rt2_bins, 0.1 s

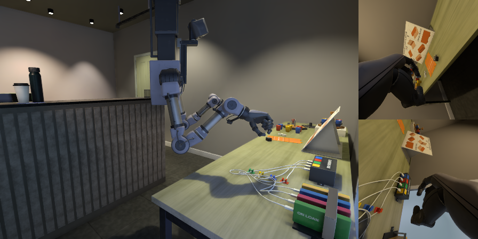R 510 -346 1027, 46 -50 -73, 84 51 18, 15, tips 16 26 109, 23 67 109, 5 43 74, -11 40 66, -27 38 59. L 513 349 1029, 47 50 -73, -84 51 -18, 15, tips 15 -26 108, 23 -67 109, 5 -44 74, -11 -40 66, -27 -38 60. Base. Camera 131 -1193 1239, -5 99 -16, 100 5 0

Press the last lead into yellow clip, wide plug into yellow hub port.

0 128 128 128 128 128 128 216 128 128 128 128 128 128 128 128 128 128 128 128 128 128 128 128 128 128 128 128 128 216 128 128 128 128 128 128 128 128 128 128 128 128 128 128 128 128 128 128
